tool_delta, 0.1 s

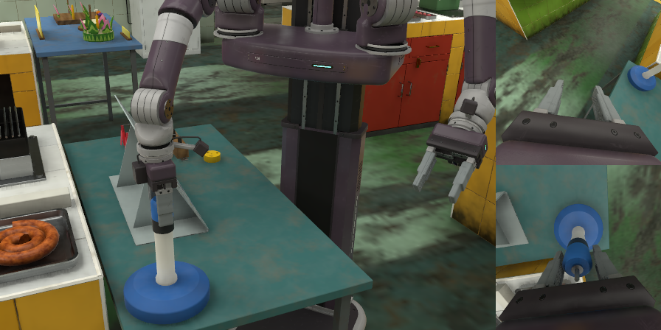R -169 554 971, 2 100 1, 40 0 -92, 54. L 348 458 897, -49 65 -59, -77 -1 63, 56. Base. Camera 766, 0 42 91, 100 -1 0

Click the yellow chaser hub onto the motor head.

R500500499500500498500 B500500500
